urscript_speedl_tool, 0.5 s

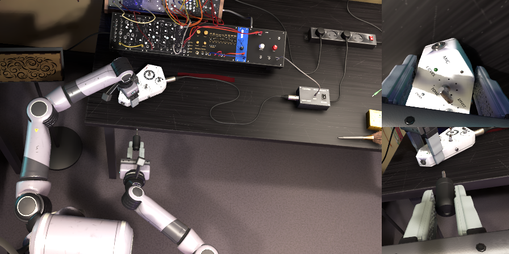R -1 1528 617, 0 32 95, 100 1 -1, 27. L -40 1575 839, 9 99 7, -63 0 78, 73. Camera 2347, 11 90 41, 99 -12 0

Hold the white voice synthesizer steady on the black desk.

speedl(in_tool([-0.003, 0.000, 0.002, 0.00, 0.00, 0.00]), a=5) # right
rq_move(254) # right
speedl(in_tool([0.018, -0.097, -0.002, -0.04, 0.01, -0.42]), a=5) # left
rq_move(84) # left
